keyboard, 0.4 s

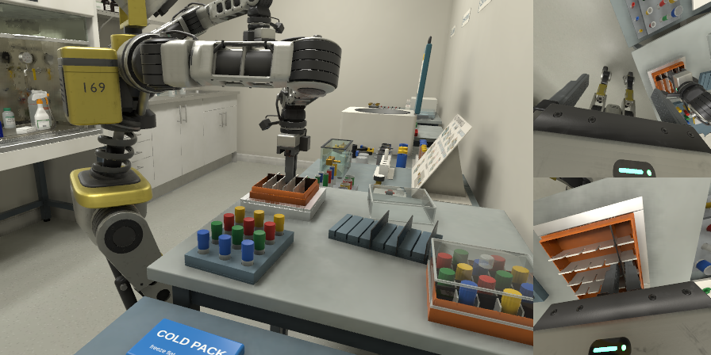R 70 275 945, 0 100 0, 35 0 94, 12. L -25 11 1163, 0 100 0, 51 0 -86, 110. Base. Camera 337, 1 28 96, 100 -3 0

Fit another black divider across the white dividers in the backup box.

R> d1 r14 s1 x1
